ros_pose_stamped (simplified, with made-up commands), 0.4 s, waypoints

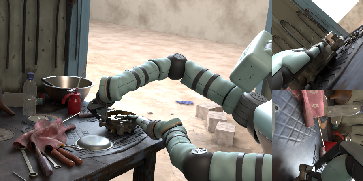R 638 -417 47, -41 -46 -79, 75 -67 0, 0, tips 15 31 103, 14 45 104, 5 38 53. L 530 -366 8, 33 -53 -78, -42 66 -62, 20, tips 58 -74 73, 26 -103 95, 5 -109 102. Camera 803 1079 545, -18 -95 -25, -98 16 9
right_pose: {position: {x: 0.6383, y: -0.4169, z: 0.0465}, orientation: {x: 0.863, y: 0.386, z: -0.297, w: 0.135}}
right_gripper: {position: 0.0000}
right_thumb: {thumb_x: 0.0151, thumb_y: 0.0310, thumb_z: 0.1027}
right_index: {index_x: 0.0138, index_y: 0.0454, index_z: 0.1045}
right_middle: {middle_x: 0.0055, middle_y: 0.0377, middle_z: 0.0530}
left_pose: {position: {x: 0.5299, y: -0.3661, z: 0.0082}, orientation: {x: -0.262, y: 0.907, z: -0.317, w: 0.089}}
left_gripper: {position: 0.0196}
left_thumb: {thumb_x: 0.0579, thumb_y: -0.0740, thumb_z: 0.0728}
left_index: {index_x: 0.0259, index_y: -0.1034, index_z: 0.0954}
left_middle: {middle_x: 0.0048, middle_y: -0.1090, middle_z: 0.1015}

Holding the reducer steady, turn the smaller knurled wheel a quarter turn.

right_pose: {position: {x: 0.6417, y: -0.4146, z: 0.0444}, orientation: {x: 0.856, y: 0.402, z: -0.295, w: 0.139}}
right_thumb: {thumb_x: 0.0148, thumb_y: 0.0518, thumb_z: 0.0939}
right_index: {index_x: 0.0186, index_y: 0.0216, index_z: 0.0908}
right_middle: {middle_x: 0.0054, middle_y: 0.0377, middle_z: 0.0529}
left_pose: {position: {x: 0.5309, y: -0.3664, z: -0.0042}, orientation: {x: -0.261, y: 0.915, z: -0.296, w: 0.088}}
left_gripper: {position: 0.0045}
left_index: {index_x: 0.0238, index_y: -0.0693, index_z: 0.1044}
left_middle: {middle_x: 0.0048, middle_y: -0.1090, middle_z: 0.1025}
